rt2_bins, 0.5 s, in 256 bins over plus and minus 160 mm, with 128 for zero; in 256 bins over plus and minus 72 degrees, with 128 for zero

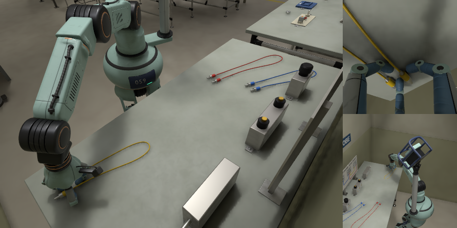R 557 -394 862, -6 -18 -98, 57 -81 11, 30, tips 0 -23 132, 20 11 132, -20 11 132. Camera 941 -205 1430, -66 26 -71, 42 90 -6

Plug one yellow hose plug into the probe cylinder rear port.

0 128 128 127 128 128 128 222 128 133 127 123 126 128 132 126 128
